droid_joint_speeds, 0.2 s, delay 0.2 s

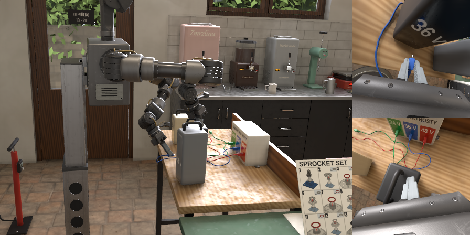R joints 90 20 -104 120 -67 -35 -22, 502 -74 225, 45 23 -87, 46 -89 1, 0. L joints 67 5 -134 115 -1 -73 -26, 356 -28 60, 53 -41 -75, -4 -89 46, 15. Torso joints 915. Base. Camera -59 -1756 757, 24 93 -27, 97 -24 4

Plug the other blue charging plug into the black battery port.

[0.00, 0.00, 0.00, 0.00, 0.00, 0.00, -0.01, 1.00, 0.01, -0.01, -0.01, -0.01, 0.01, -0.01, 0.00, 1.00, -0.001, 0.000, 0.000, 0.00]
